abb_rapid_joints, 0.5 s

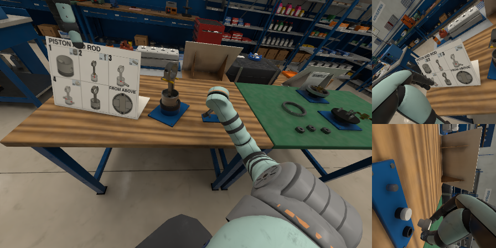R joints 19 43 16 121 48 -147 64, 403 -546 75, -33 -57 -75, 81 -58 8, 8, tips 12 25 105, 13 54 106, 6 36 57. L joints 146 36 -81 80 136 -112 112, 464 -58 398, 0 0 -100, -100 0 0, 81, tips 13 10 103, 18 -89 104, 3 -90 105. Torso joints 193. Base. Camera 160 -54 462, 50 -47 -72, -59 -80 11
T_ROB_R: MoveAbsJ [18.5,43.5,16.2,120.5,47.9,-146.9,64.4], vmax, fine, tool0;
T_ROB_R: g_MoveTo 8.3;
T_ROB_R: Set_thumb [12.5,24.6,104.9];
T_ROB_R: Set_index [13.0,54.4,105.9];
T_ROB_R: Set_middle [5.6,36.5,56.9];
T_ROB_L: MoveAbsJ [145.7,36.2,-81.4,79.8,136.1,-111.7,111.6], vmax, fine, tool0;
T_ROB_L: g_MoveTo 80.6;
T_ROB_L: Set_thumb [12.7,10.3,103.3];
T_ROB_L: Set_index [17.8,-89.0,104.3];
T_ROB_L: Set_middle [3.5,-89.5,105.3];
Set_torso [193.0];
Set_base [0.0,0.0,0.0];

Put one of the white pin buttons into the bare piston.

T_ROB_R: MoveAbsJ [26.1,31.1,22.4,125.2,48.7,-151.1,71.7], vmax, fine, tool0;
T_ROB_R: g_MoveTo 0.0;
T_ROB_R: Set_thumb [12.8,31.2,103.6];
T_ROB_R: Set_index [13.7,47.8,104.4];
T_ROB_R: Set_middle [5.5,36.5,57.2];
T_ROB_L: MoveAbsJ [145.6,36.2,-81.4,79.8,136.1,-111.7,111.6], vmax, fine, tool0;
Set_base [0.1,0.0,0.0];
